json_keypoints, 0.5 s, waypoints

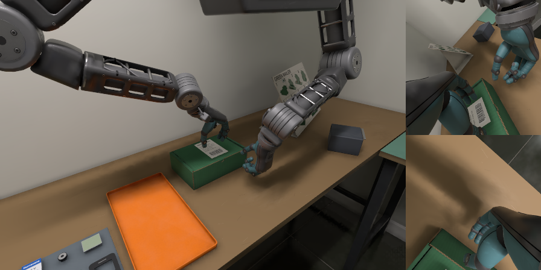R 25 22 91, 89 10 -45, -45 -6 -89, 28, tips 16 28 124, 24 70 125, 7 70 125, -10 40 66. L 97 103 154, 20 1 -98, -12 99 -1, 54, tips 15 -12 124, 24 -82 125, 6 -82 125, -10 -41 66. Base. Camera -447 462 513, 76 -45 -46, -53 -85 -4
{"right": {"points": [-81.8, 9.8, 144.8, 35.3, 23.3, 112.0, 14.0, 20.5, 69.4], "thumb": [16.0, 27.6, 123.7], "index": [23.6, 70.5, 125.1], "middle": [6.6, 70.2, 125.1], "ring": [-10.1, 40.0, 65.9]}, "left": {"points": [72.7, 101.3, 271.6, 92.1, 139.9, 153.6, 101.3, 66.1, 154.5], "thumb": [15.1, -12.2, 124.4], "index": [24.0, -81.6, 125.3], "middle": [6.5, -81.6, 125.1], "ring": [-10.0, -40.7, 65.6]}, "base": [0.0, 0.0, 0.000]}

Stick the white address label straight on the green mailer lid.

{"right": {"points": [-114.4, -51.6, 213.1, 4.6, -28.1, 184.3, -27.4, -35.2, 125.4], "thumb": [15.1, 15.6, 124.3], "index": [23.6, 78.0, 125.1], "middle": [6.7, 78.1, 125.1], "ring": [-10.1, 40.0, 65.7]}, "left": {"points": [28.5, 197.9, 288.7, 47.0, 243.2, 170.7, 57.9, 156.1, 171.6], "thumb": [15.1, -5.1, 124.4], "index": [23.6, -88.0, 125.4], "middle": [6.5, -88.6, 125.1], "ring": [-10.0, -40.7, 65.7]}, "base": [0.0, -0.2, 0.000]}
